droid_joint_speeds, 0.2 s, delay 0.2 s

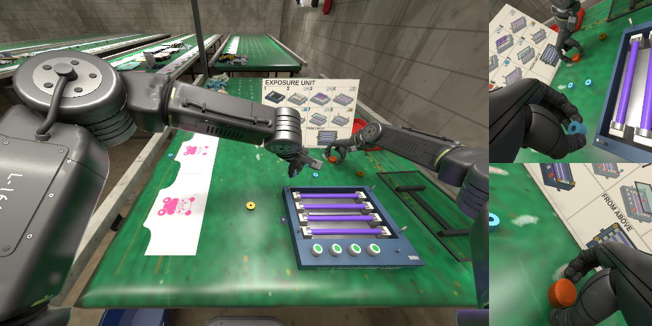R joints 95 48 -115 56 119 -40 -23, 669 -381 17, 0 0 -100, 94 34 0, 43, tips 13 11 104, 20 68 105, 5 67 106, -8 34 56, -18 33 50. L joints 117 5 -108 97 82 -49 62, 473 -145 132, 0 0 -100, -77 64 0, 10, tips 13 -27 104, 20 -48 105, 5 -49 105, -9 -36 47, -18 -35 42. Torso joints 594. Base. Head 0 42. Camera 138 -2 471, 74 0 -67, 0 -100 0

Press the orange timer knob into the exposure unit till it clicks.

[0.00, 0.00, 0.00, 0.00, 0.00, 0.00, 0.00, 0.61, 0.000, 0.006, 0.000, 0.000, -0.010, 0.000, 0.000, -0.012, 0.000, 0.000, 0.000, 0.000, 0.000, 0.000, 0.000, 0.00, 0.00, 0.00, 0.00, 0.00, 0.00, 0.00, 1.00, 0.000, 0.000, 0.000, 0.000, 0.000, 0.000, 0.000, 0.000, 0.000, 0.000, 0.000, 0.000, 0.000, 0.000, 0.000, 0.000, 0.000, 0.000, 0.00, 0.00, 0.00]
